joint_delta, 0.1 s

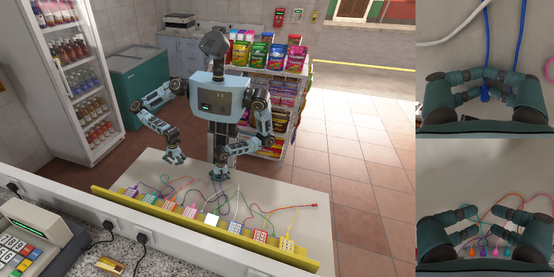R joints 40 57 -72 131 54 -87 -21, 311 -173 94, 0 0 -100, -2 100 0, 18, tips 19 -17 109, 19 17 109, -19 17 109, -19 -17 109. L joints -13 17 -40 117 5 -96 161, 255 92 -9, 0 0 -100, 46 -89 0, 0, tips 19 5 108, 19 -7 108, -19 -14 107, -19 13 107. Torso joints 784. Base. Camera 1144 341 1013, -75 -27 -61, -35 94 0

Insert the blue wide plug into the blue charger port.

R501500500500501499500501t500499500i500500500m500500500r500500500 L500500501495503503498500t500485486i500521476m500522479r500478479 B500500500
